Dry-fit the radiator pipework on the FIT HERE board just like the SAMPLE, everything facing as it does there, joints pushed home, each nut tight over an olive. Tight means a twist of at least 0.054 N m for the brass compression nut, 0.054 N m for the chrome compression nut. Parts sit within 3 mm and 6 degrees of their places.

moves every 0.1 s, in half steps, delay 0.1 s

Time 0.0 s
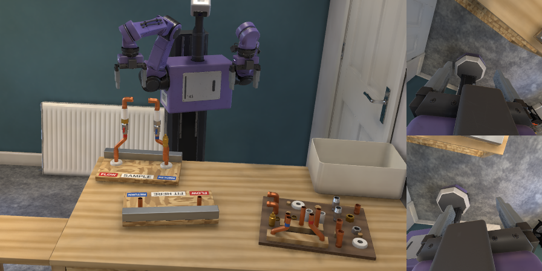C525 R433660711500600500406500465094e465615789 L547657717500600500406500465094e555635794

hold
R500496500 L500496500e500496500
R500486500e500488500 L500486500e500488500
R500472500e500472500 L500472500e500472500
R500458500e500458500 L500458500e500458500
R500442500e497448500 L500444500e498454496
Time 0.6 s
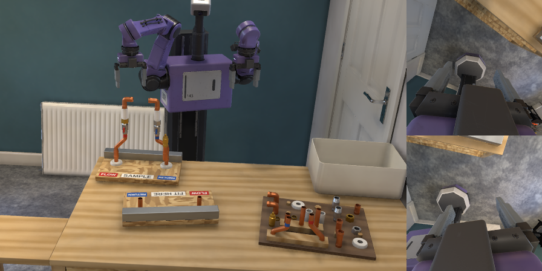C525 R433658711500600500406500465094e465612788 L547655717500600500406500466094e555632794

R502434501e496444502 L500434500e496460489
R502432501e496444502 L500432500e495462486
R500438500e497444500 L500436500e497458490
R500442500e498444499 L500442500e498450496
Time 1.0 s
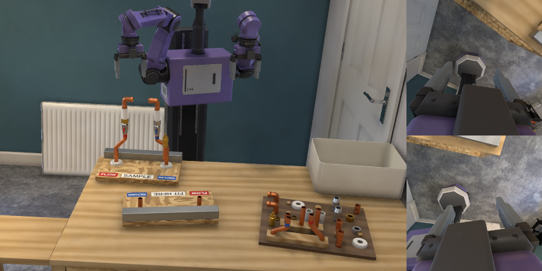C525 R434647711500600500406500465094e464603789 L547644717500600500406500466094e555625792

R499444502e500444500 L500444500e498446499
R499444502e500444500 L500444500e500444500
R499444502e500444500 L500444500e502442501
R500446500e500444500 L500446500e502440504
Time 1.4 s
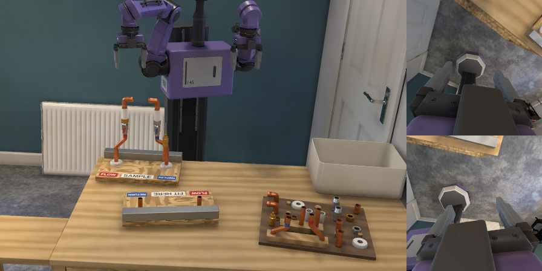C525 R433639711500600500406500465094e464596789 L547636717500600500406500466094e554618792

R500446500e500444500 L500446500e500442503
R500446500e500446500 L500446500e499442502
R500446500e500446500 L500444500e500444500
R500446500e500444500 L500444500e500444500
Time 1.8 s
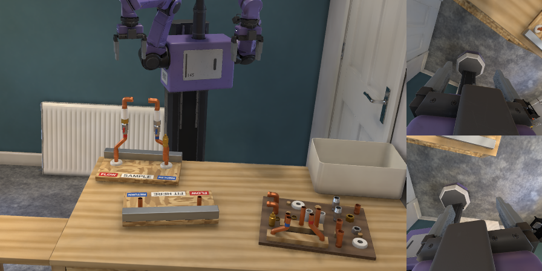C525 R433629711500600500406500465094e464584789 L547626717500600500406500466094e554606792

R500450500e503444500 L500450500e502436507
R502460501e506450499 L502460501e506432512
R502476501e506466499 L502476501e504450511
hold
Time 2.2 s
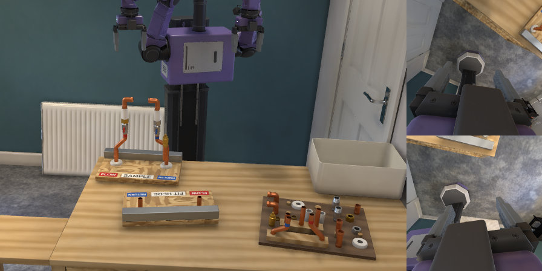C525 R433622711500600500406500466094e464577789 L547619717500600500406500465094e555599793

R500496500
hold
hold
hold
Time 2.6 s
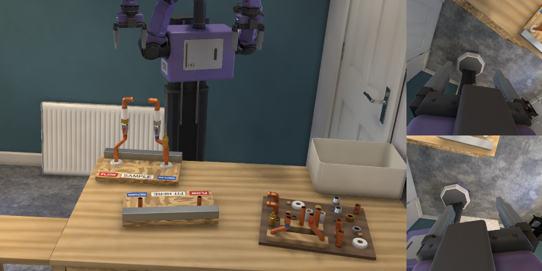C525 R433621711500600500406500465094e465575789 L547618717500600500406500465094e555595794

hold
B503500501
B510500504
B519500509
B529500513
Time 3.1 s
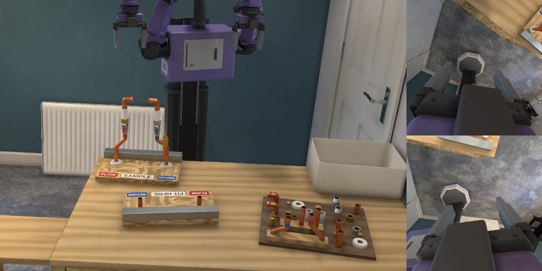C525 R434620711500600500406500465094e465575787 L547617717500600500406500465094e556595793

B539501518
B547501521
B554501524
R504500498 B561501525
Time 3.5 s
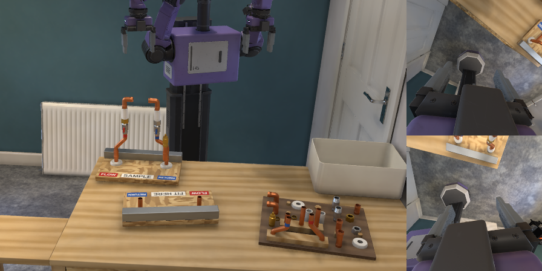C525 R446621694500600500408500461094e473575773 L559617706500600500408500461094e563595783

B567502530
B571502532
L507502498 B573502532
B575502532
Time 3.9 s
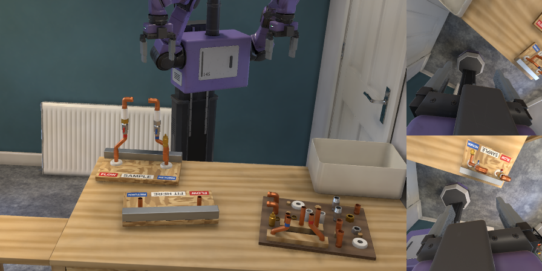C525 R471621663500600500412500453094e494575740 L583618684500600500412500453094e582595759

B576502533
B575502533
B572502532
B568502531
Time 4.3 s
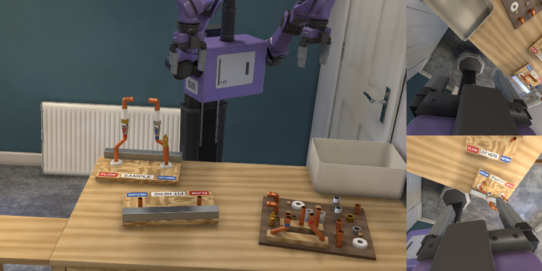C525 R496621637500600500416500446094e510575719 L606618667500600500416500446094e597595744

R500498503 B564502528
B558502525
B551501521
L496498502 B543501517
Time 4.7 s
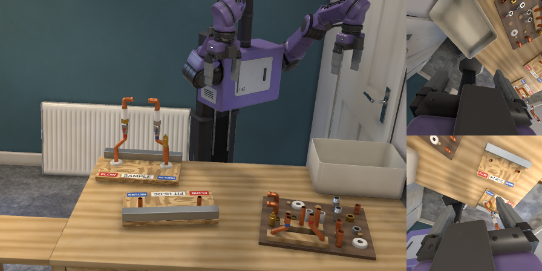C525 R526621611500600500421500438094e534575693 L633618652500600500421500438094e618595726

R495498504 B534501514
B525501511
B515500505
hold
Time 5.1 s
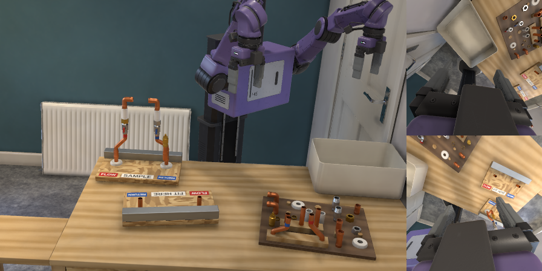C525 R540621601500600500424500435094e543575684 L645618645500600500424500436094e626595720

B501500497
B499500491
B500500483
B500500476
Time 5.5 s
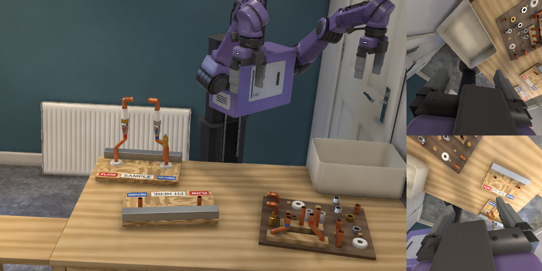C525 R537620601500600500423500437094e541575684 L643617644500600500423500437094e625595718

R498500499 L500500497 B500500470
L497500498 B500500464
B500500458
R496500502 B500500451
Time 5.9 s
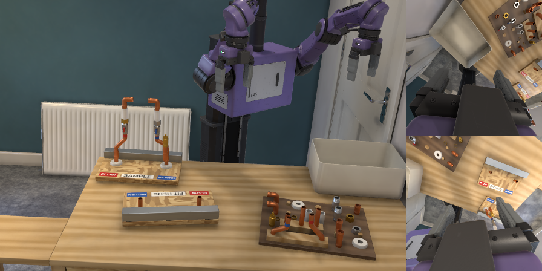C525 R527621602500600500418500442094e537575685 L635618637500600500418500443094e623596713

L498500499 B500500446
B501500441
R498500499 B501500436
B501500430
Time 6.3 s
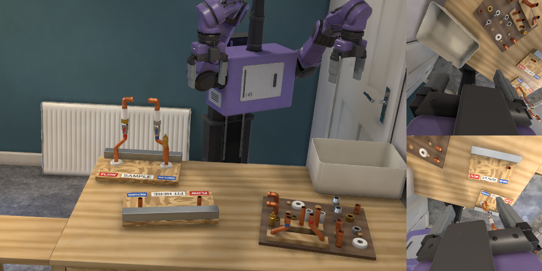C525 R503621608500600500410500457094e526575688 L615618624500600500410500457094e615596699

B500500426
L497498500 B500500423
R498500503 B500500420
B501500416
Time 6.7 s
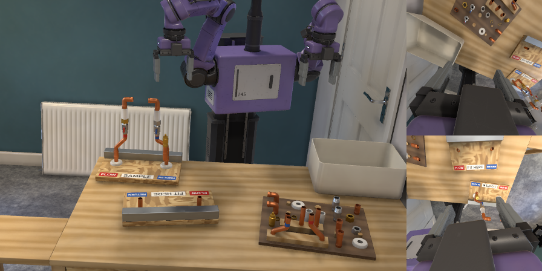C525 R475621621500600500403500477094e514575695 L588618613500600500403500477094e604596686

L500500500 B501500413
B501500411
B501500410
B501500408
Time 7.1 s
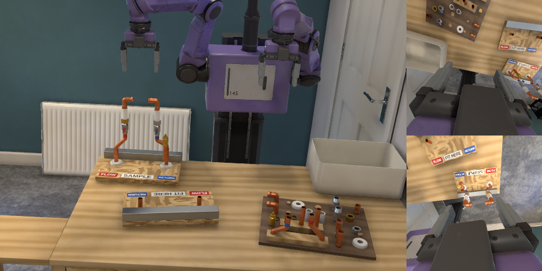C525 R450621639500600500400500498094e505575702 L559618607500600500400500498094e592596677

B500500407
B500500407
B501500408
B501500408
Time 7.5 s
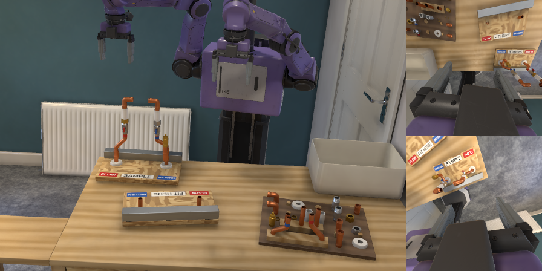C525 R424621673500600500404500526094e493575719 L519618611500600500404500527094e568596667

B501500409
B500500411
B501500414
R502498501 B501500416
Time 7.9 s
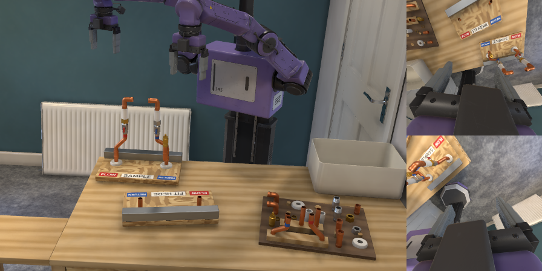C525 R409621706500600500413500550094e488575734 L486618623500600500413500550094e548596665

B501500419
B500500423
B500500427
B500500432
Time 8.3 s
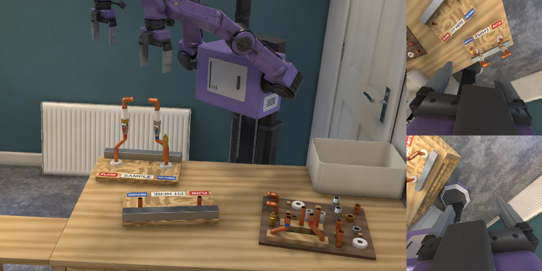C525 R404621735500600500425500566094e487575744 L463618638500600500425500566094e534596667

B501500436
R501500498 B501500441
B501500446
R500500497 L501500498 B500500453
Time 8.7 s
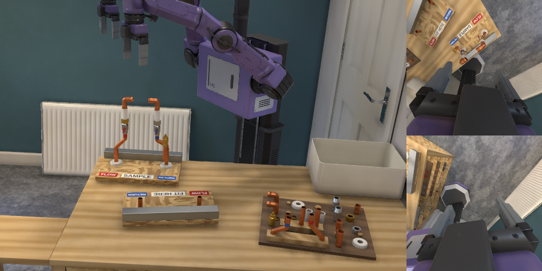C525 R405621764500600500440500580094e488575758 L443618657500600500440500580094e517596672

B500500459
R501498498 L504498498 B500500465
B500500470
R500500497 B500500477
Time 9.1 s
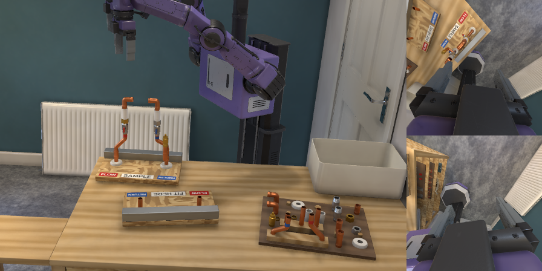C525 R407621779500600500448500585094e489575763 L434618669500600500448500585094e511596675

R500500497 B500500484
R501500496 L502500497 B500500491
hold
L502500497
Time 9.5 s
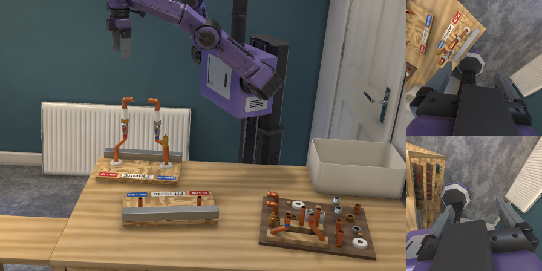C525 R409621786500600500453500588094e490575766 L431618675500600500453500588094e508595677

hold
hold
R499500502
hold
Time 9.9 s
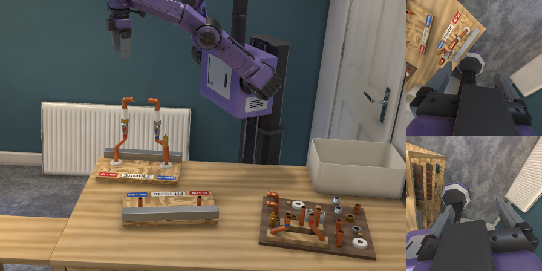C525 R409621786500600500452500588094e490575766 L431618674500600500452500588094e508595677

L500500500
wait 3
L501500498
L503504490498500499500
L505508474497500498500
L509514454494498495500
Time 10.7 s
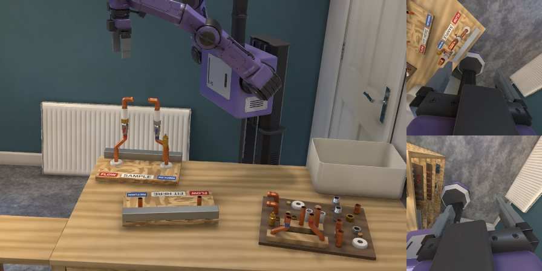C525 R409621786500600500452500588094e490575766 L431618674500600500452500588094e508595677

L513518435492498494500e508492489
L521522414492496491500e512488487
L530526395490496490500e515486484
L542528372490494487500e519484477
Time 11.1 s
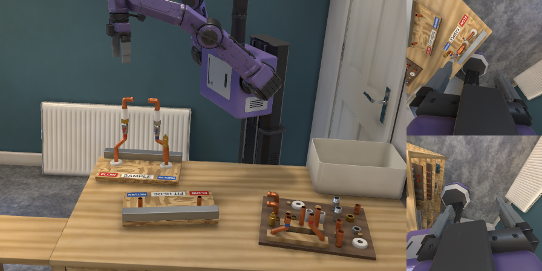C525 R409621786500600500452500588094e490575766 L433621665503600496452505587094e510594675

L557530353491490486500e523482472
L575530334492488487500e527478470
L597526318495484486500e533476469
L622524309497480488500e535476469
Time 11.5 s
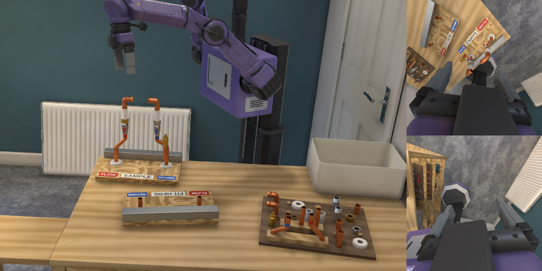C525 R409621786500600500452500588094e490575766 L443626639512599491448514584094e514590669

L648518303498476489500e538474469
L674516305500474493500e543474469
L698512313502472494500e547474470
L720510327503470500500e549474471
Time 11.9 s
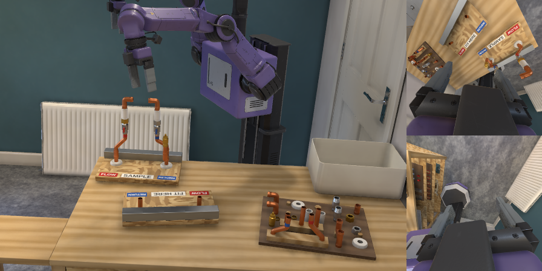C525 R409621786500600500452500588094e490575766 L463629611518598493440517578094e519587665

L737506347503466502500e550474472
L751506372504466508500e552474476
L758506400503464510500e550476480
L758508427502466511500e549480484
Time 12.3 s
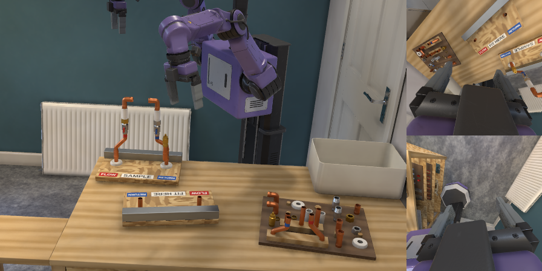C525 R409621785500600500452500588094e490575766 L505631583517599500425513565094e530582659

L750510451499466512500e548482486
L737512476499468512500e544484488
L718514497496470512500e542486491
L696514513496472512500e535488493
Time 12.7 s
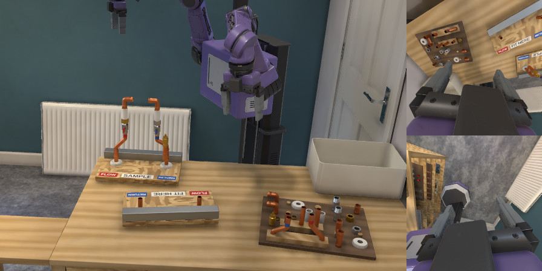C525 R409621786500600500452500588094e490575766 L541633575510599503414507551094e536580657

L671514522496476509500e531490495
L644514527495478506500e526492495
L614512527495482506500e521494498
L585510526496486505500e516496499
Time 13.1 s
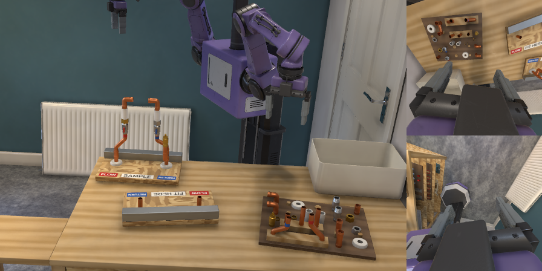C525 R409621786500600500452500588094e490575766 L573636578502600502407501537094e543577656

L556506519498490503500
L532504511
hold
hold
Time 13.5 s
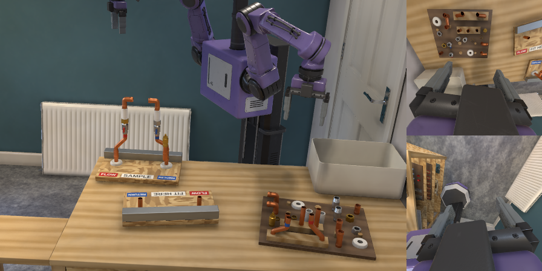C525 R409621786500600500452500588094e490575766 L583637581499600500405499531094e545577656

hold
L501502498500500500464
L510514493
L522532484500498500500
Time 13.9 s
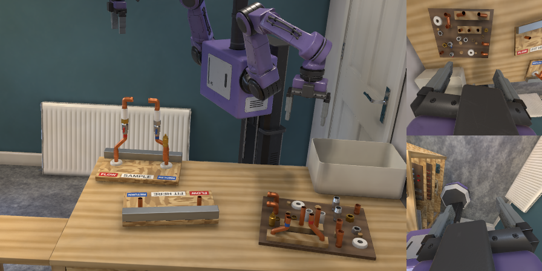C525 R409621786500600500452500588094e490575766 L583637581500600500405500531076e545577656

L544562468500496500500
L564586453500494500500e530530430
L579606444500492500500
L585614439498490499500
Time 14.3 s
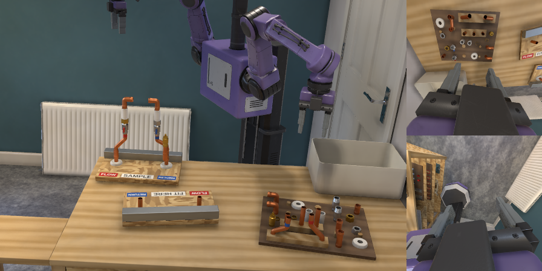C525 R409621786500600500452500588094e490575766 L590647576500600500404499529058e548579650

L588616435498490499500
L589616437498490499500
L588616438498490499500
L588618438498488499500e569584420
